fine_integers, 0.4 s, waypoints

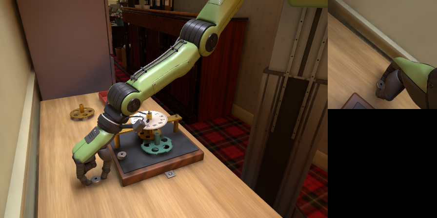R 652 -295 15, 0 0 -100, 95 -30 0, 16, tips 15 25 124, 15 66 125, 7 45 62, -10 43 55. Base. Camera 869 114 430, -69 -57 -44, -64 77 1
65161,-29454,1511,-25355,-18518,-15,1563,1519,2457,12414,1489,6562,12541,662,4477,6241,-994,4286,5533,0,0,0

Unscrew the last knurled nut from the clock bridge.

65171,-29414,1522,-25398,-18504,17,2477,1519,1957,12415,1495,7367,12546,663,4374,7221,-987,4030,6491,7,0,2
